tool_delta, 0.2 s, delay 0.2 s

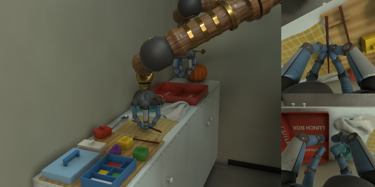R 247 441 1795, 0 100 0, -94 0 -34, 32, tips 0 -26 179, 25 0 178, 0 25 179, -25 0 179. L 6 566 1336, 0 100 0, -5 0 -100, 6, tips 0 13 178, 14 -1 177, 2 -13 177, -12 2 178. Base. Camera 1391, -1 29 96, 100 4 0

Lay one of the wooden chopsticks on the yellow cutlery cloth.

R500500500t500500499i500500500m500500500r500500500 L511471500500500532494t500491495i489509493m494511493r511493493 B500500500
